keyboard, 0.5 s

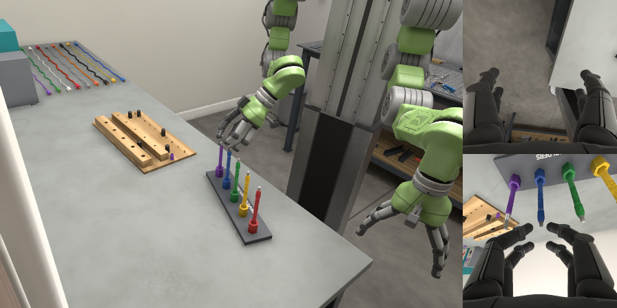R 25 488 822, -59 79 -13, 23 0 -97, 21, tips 18 -18 147, 18 19 147, -18 18 147, -18 -18 147. L 379 493 469, 0 100 0, -76 0 65, 126, tips 18 74 147, 18 -74 147, -18 -74 147, -18 74 147. Base. Camera 670, 4 54 84, 100 -8 0

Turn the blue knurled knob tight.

R> d3 r1 s10 i9 q41 l13 x1
